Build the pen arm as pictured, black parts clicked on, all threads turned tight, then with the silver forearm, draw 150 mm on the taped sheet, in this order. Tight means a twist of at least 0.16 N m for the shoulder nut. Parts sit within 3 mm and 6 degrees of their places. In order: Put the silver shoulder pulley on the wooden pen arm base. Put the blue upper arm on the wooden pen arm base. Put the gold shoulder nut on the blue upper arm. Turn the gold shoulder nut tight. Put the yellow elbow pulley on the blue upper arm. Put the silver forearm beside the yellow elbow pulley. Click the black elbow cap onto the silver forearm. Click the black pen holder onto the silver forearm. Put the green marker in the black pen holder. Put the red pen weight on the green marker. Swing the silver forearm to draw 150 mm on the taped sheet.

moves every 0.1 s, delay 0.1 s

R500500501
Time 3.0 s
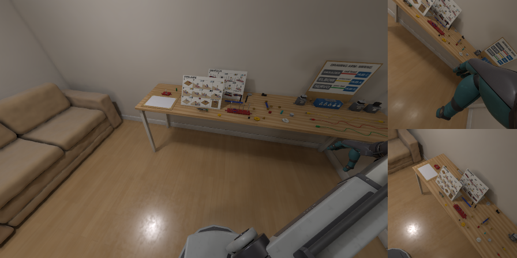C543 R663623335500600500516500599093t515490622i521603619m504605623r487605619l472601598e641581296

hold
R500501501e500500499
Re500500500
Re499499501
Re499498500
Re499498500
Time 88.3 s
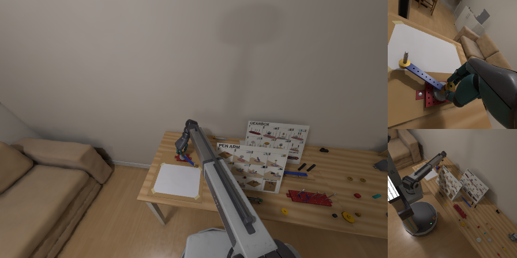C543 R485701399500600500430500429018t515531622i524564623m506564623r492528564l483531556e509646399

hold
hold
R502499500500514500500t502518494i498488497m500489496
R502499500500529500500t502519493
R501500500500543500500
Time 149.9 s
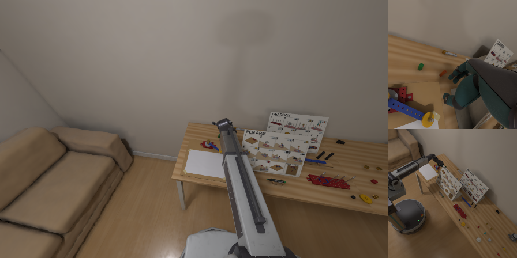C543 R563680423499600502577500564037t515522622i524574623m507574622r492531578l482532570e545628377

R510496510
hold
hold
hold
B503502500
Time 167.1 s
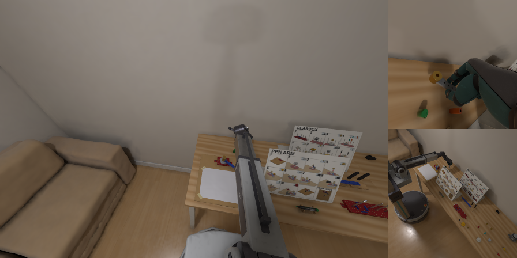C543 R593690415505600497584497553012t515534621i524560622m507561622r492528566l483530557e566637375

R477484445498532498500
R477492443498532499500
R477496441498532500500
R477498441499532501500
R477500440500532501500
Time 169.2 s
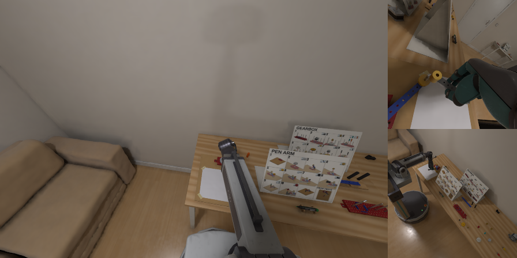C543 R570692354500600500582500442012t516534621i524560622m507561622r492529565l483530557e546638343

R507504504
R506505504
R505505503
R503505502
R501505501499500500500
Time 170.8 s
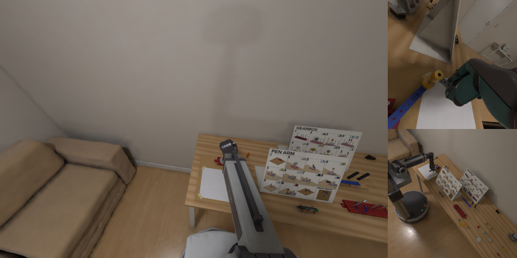C543 R572696356500600498582499442012t515534621i523560622m507561622r492529565l483530557e547641345

hold
R502500501
R504501501
hold
hold
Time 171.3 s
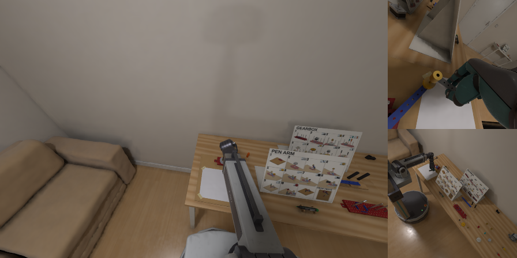C543 R572696356500600498582499442012t515534621i523560622m507561622r492529564l483530557e548641346

hold
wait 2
R501501501501500499500
R500502500
R500502499
R500502499
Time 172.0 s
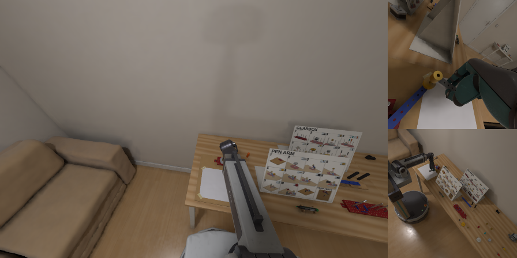C543 R572697356501600499582499443012t515534621i523560622m507561622r492529564l483530557e547642345

R500503499499500501500
R500504500
R501503500498500500500
R501502500497500499500
R501502501499500501500
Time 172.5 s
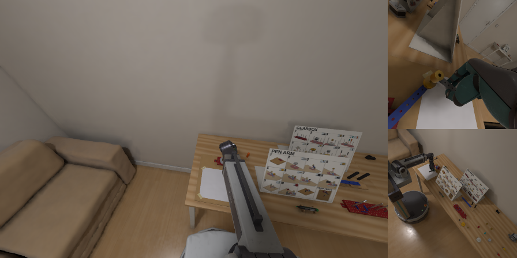C543 R572698355501600497582498443012t514534621i523560622m507562622r492529564l483530557e547643346

R500501502502500504500
R501501501501500501500
R502501500498500497500
R501501501499500499500
R500501502502500503500
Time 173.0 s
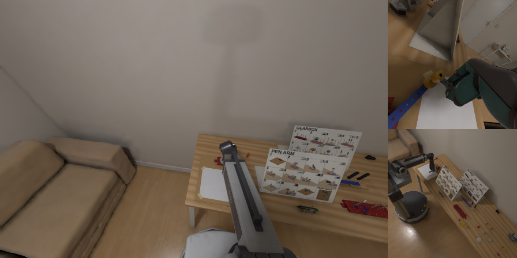C543 R572699355501600496582497443012t514534621i523560622m507562622r492529564l483530557e547644346

hold
R502501501499500500500
hold
R502500502499500499500
hold
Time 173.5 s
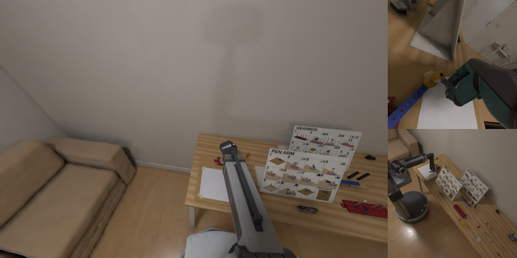C543 R572699356499600497582499443012t515534621i523560622m507562622r492529564l483530557e548643346

hold
hold
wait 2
R500497499501501500500
R499494498502501499500
R499496498501500499500
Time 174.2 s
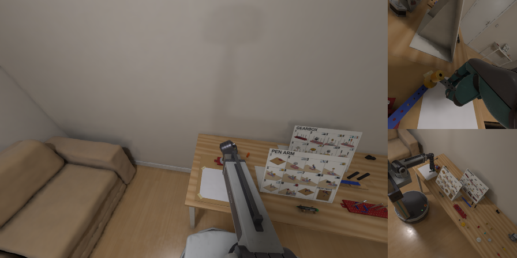C543 R572698355500600499582499442012t515534621i523560622m507561622r492529564l483530557e547642345

R500500500499500501500i500494498m499491496
R500503501500500503500
R500502502501500504500
R502501500498500499500
R503501500496500495500
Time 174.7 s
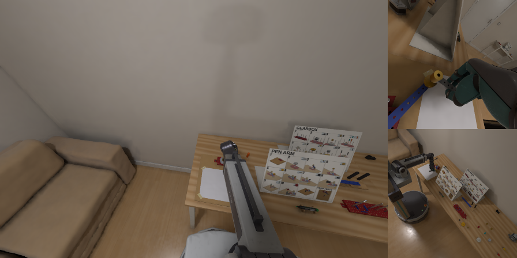C543 R572699355498600498582500442012t515534621i524560622m506561622r492529564l483530557e548642345

R501501501499500499500
R500501502503500505500
R501501501501500501500
R503500499497500495500
R502500500497500496500
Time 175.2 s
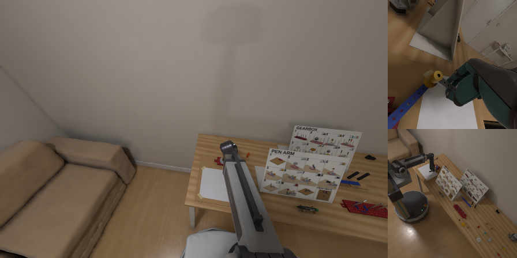C543 R572699355501600496582497443012t514534621i524560622m506562622r492529564l483530557e547644346

R501501502501500501500
R501501503502500503500
hold
hold
hold
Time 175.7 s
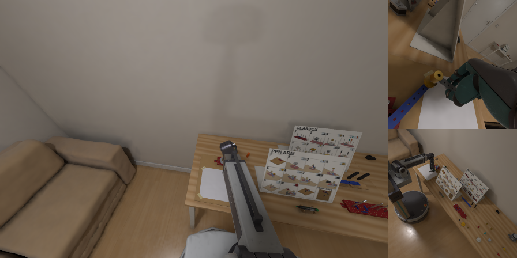C543 R572699356499600497582499443012t515534621i524560622m506562622r492529564l483530557e548643346

R501500500
hold
hold
hold
R500496499501500499500
R499493498
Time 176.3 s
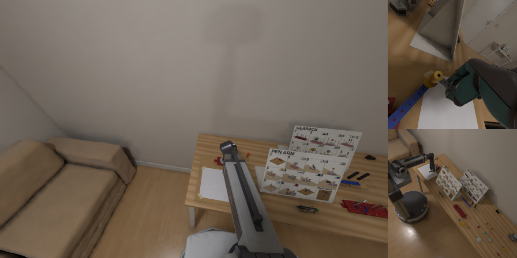C543 R572699356500600498582499443012t515534621i524560622m506562622r492529564l483530557e548643346

hold
R501500500499500500500
R502503500497500498500
R502503500496500496500
R500502501500500502500t505518493
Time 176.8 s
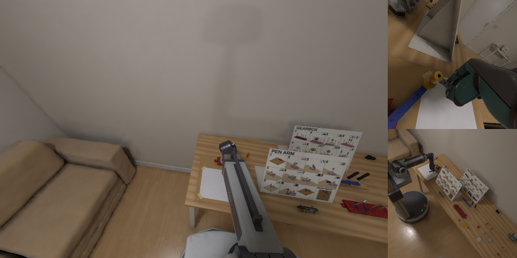C543 R572698355503600495582495443012t514534621i524560622m506562622r492529564l483530557e546644346

R499501502505500508500
R501500501502500503500
R503500500496501494500
R501501501499501498500
R499501502504500507500
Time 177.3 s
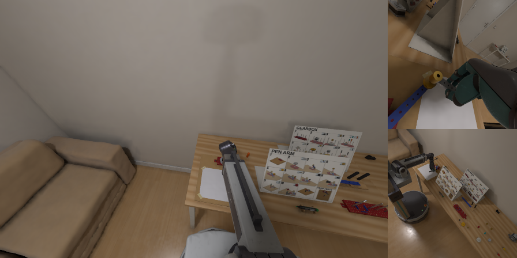C543 R572699356501600496582497442012t515534621i524560622m506562622r492529564l483530557e547644346

R501500502503500505500
R503500501499500498500
hold
R502500501
R502500501499500500500
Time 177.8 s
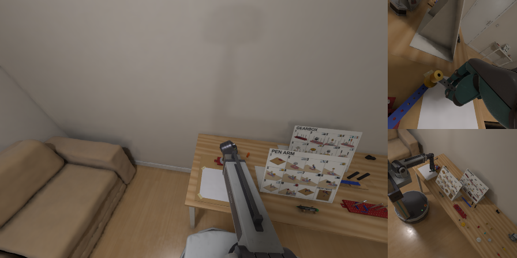C543 R572699356499600498582499443012t516534621i524560622m506561622r492529564l483530557e548643346

hold
hold
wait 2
R501500500499500501500t502518493
R501501501496500503500
R502502502494501504500
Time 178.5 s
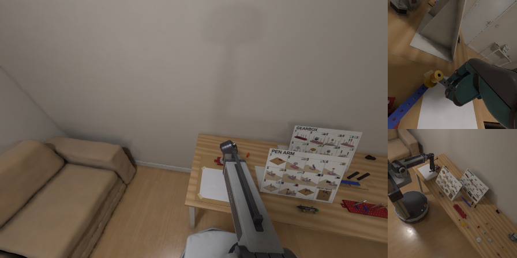C543 R572699356497600495582499443012t515534621i524560622m506561622r492529564l483530557e549643347

R502503502495501503500
R501505501497500502500
R501506501497500502500
R501498501501500500500
hold
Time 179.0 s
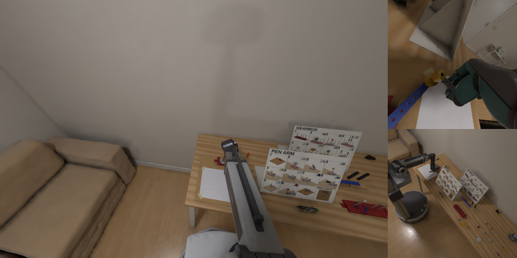C543 R573700356494599490582499442012t515534621i524560622m506561622r492529564l483530557e550644351

R501499500501500499500
hold
hold
hold
R500499500
R500499499
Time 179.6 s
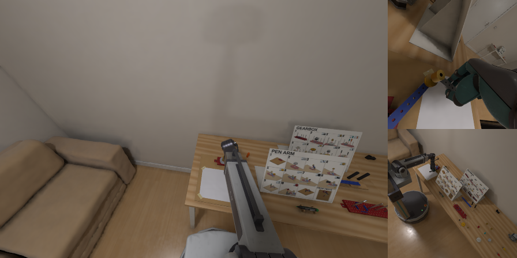C543 R573700356495599491582499442012t515534621i524560622m506561622r492529564l483530557e550644350

R501499499499500498500
R502500500498500497500
hold
R502500502500501501500
R501500502502501503500t505518493
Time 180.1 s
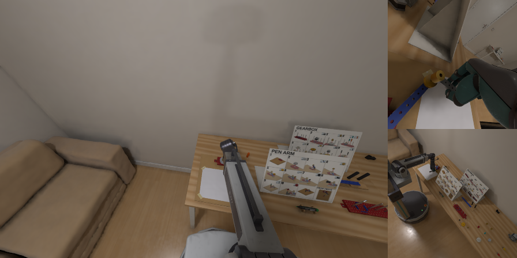C543 R573700356497599489582496442012t514534621i524560622m506561622r492529564l483530557e549645350

R500500502503500504500
R499501500503500503500
hold
R501500499499500500500
R502500500498500498500
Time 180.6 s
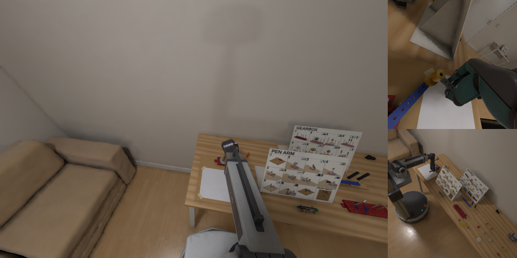C543 R572700356493599492582501442012t516533622i524560622m506561622r492529564l483530557e550644349

hold
hold
hold
R501501501499500500500
R501503501498500501500t502518493m499492497
R501505501498500502500
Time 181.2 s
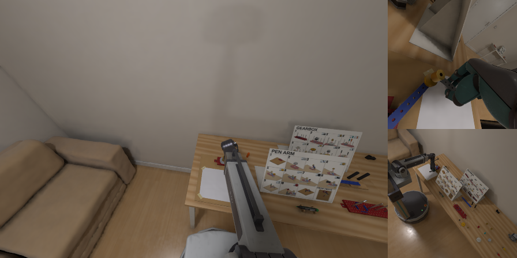C543 R573700356495599490582498442012t516534621i524560622m506561622r492529564l483530557e550645350

R501500501500500500500
R501499500
hold
hold
hold
